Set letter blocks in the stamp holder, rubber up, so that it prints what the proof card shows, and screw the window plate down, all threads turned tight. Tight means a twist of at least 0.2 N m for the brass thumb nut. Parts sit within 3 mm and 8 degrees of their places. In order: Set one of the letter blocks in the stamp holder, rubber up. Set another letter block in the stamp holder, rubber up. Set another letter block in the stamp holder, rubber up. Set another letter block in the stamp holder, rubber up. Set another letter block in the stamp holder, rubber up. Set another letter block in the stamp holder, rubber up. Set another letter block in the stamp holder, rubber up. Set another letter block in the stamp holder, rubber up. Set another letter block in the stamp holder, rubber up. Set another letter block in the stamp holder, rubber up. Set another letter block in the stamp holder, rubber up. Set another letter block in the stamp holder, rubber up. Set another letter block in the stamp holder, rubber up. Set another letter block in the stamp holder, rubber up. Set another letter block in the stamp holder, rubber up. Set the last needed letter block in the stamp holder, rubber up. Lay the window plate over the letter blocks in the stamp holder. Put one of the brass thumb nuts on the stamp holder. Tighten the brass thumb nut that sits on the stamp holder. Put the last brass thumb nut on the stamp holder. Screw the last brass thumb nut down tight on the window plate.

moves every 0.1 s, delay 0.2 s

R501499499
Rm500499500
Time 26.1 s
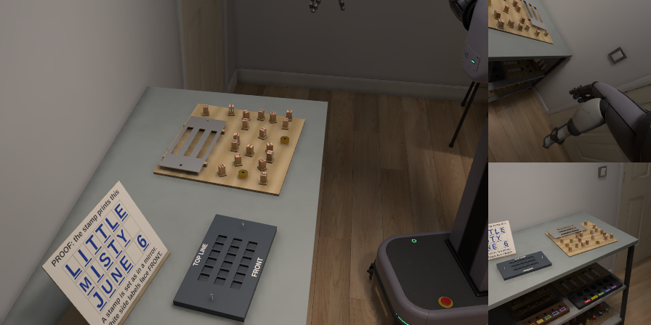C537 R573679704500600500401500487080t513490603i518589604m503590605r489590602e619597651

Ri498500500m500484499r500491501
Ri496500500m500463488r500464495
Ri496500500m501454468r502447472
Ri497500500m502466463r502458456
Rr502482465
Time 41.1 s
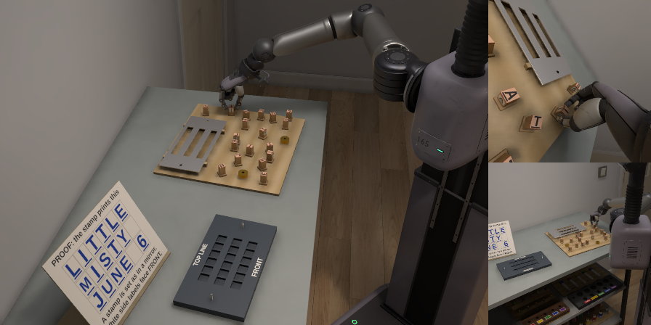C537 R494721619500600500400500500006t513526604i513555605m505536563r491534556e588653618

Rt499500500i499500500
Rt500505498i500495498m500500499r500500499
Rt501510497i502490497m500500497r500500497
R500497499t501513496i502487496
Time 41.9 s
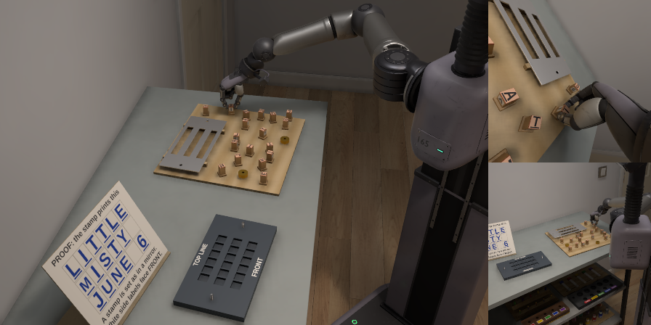C537 R494720619500600500400500500002t513529604i513551605m505537560r492534553e588653618

R499481438500484500500r500500498
R498491427500481500500
R498498423500480500500m500500498r500501498
R498500421500480500500
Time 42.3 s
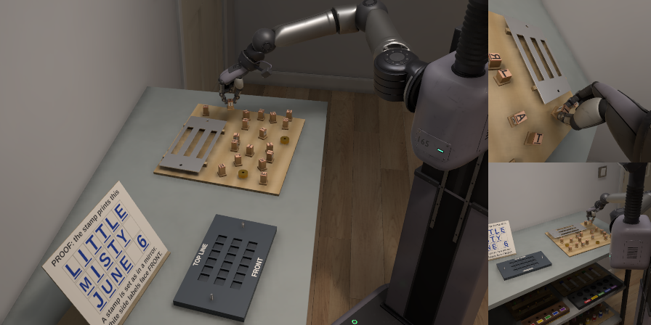C537 R494710607500600500401500489002t513529604i513552605m505537556r492534550e589649618

R498500421500480500500
R498500422500480500500m500501498r500501498
R498499422500480500500
R498499422500480500500
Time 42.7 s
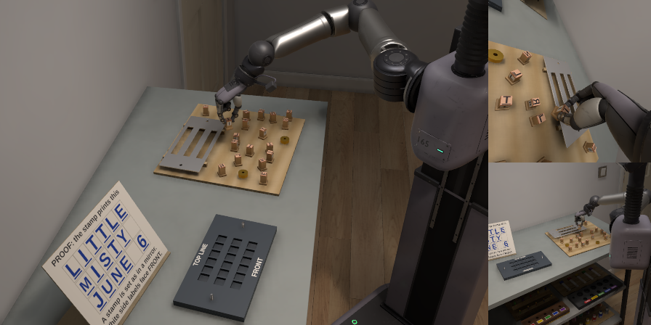C537 R493710576500600501408500461002t513529604i513552605m505537554r492535548e578649616

R498499422499480500500
R498499422499480500500
R499499422499480500500
R499499422500479500500
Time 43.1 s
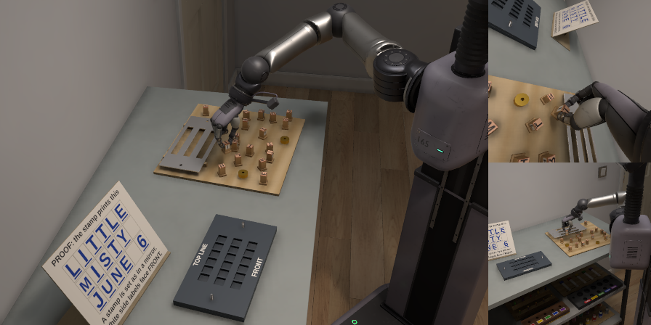C537 R492710548500600500420500440003t513529604i513552605m505538553r491536547e562653611

R499500422500479500500
R498499422500480500500
R498499422500480500500
R499499422500480500500
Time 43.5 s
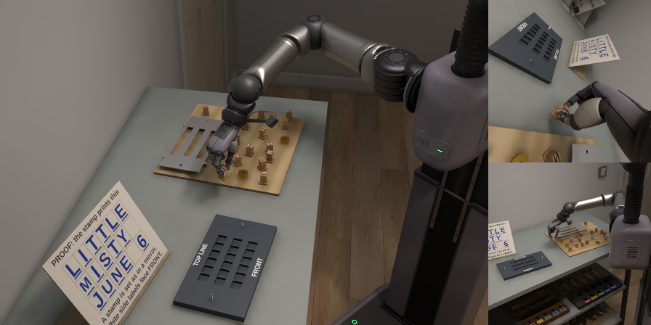C537 R491710523500600500436501423003t513529604i513552605m505538553r491536547e548656602

R499499424499480500500
R500500428499481501500
R500507441499485501500
R501513456500489501500t502513496r500501500
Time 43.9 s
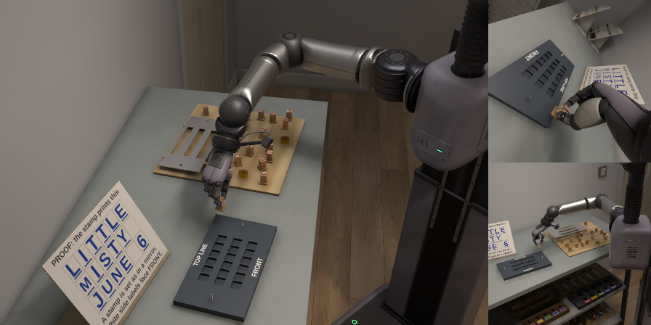C537 R490710496501600501457501410003t513529604i513552605m505538553r491536547e532660583

R501517475500494500500e493511477
R501516489
R501511497
R501506500
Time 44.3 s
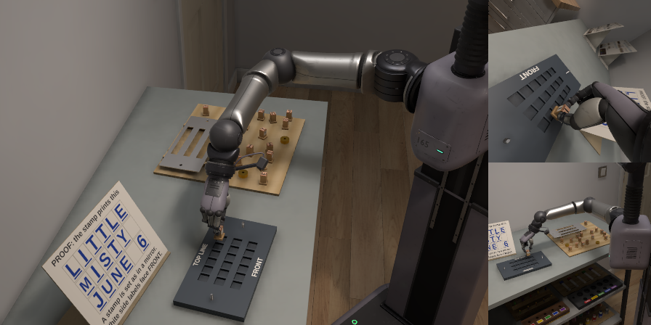C537 R490714478501600501472501404003t513529604i513552605m505538553r491536547e525664567

hold
R501500500
hold
hold
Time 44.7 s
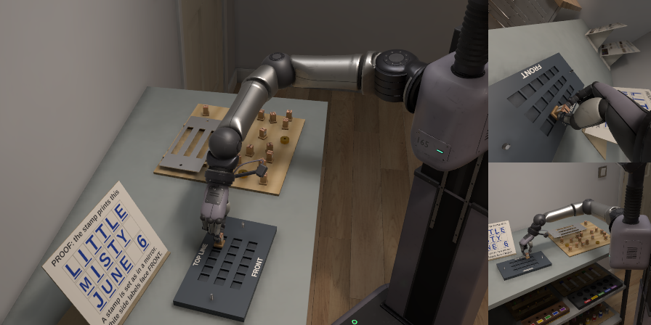C537 R490717478501600500472500404003t513529604i513552605m505538553r491537547e525664567

hold
hold
R502498501
hold
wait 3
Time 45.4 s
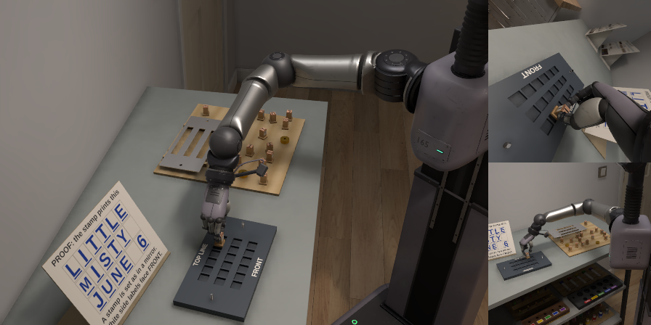C537 R490717478501600500472500404003t513529604i513552605m505538553r491537547e525664568

R500500501499500501500
R499502501498501501500
R499505501
R500508501
R500509500
R501508500
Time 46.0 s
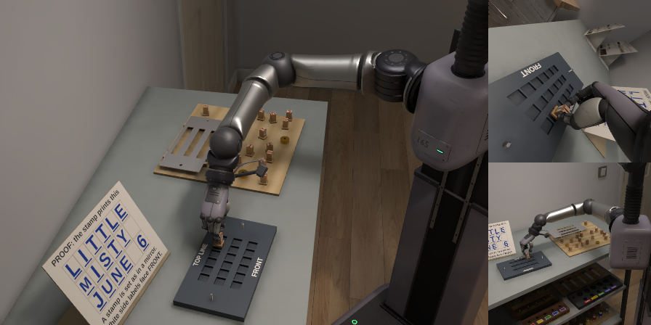C537 R490718478500600499471499404003t513529604i513552605m505538553r491537547e526664568

R501506500
hold
R501501499
hold
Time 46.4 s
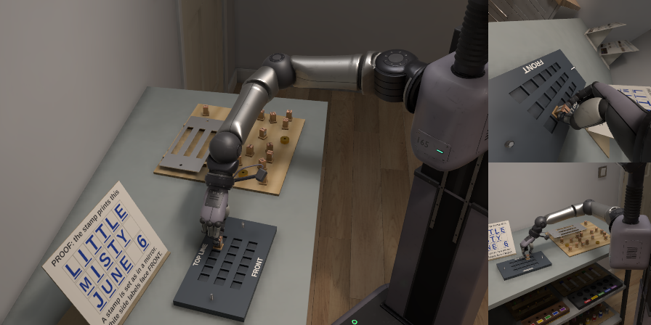C537 R490721478500600499471499404003t513529604i513552605m505538553r491537547e526665568

hold
Rt501506498i500494498
Rt501500500i500499500
Rt500499500i500502500
Rt500498500i500503500
Rt500497500i500503500
hold
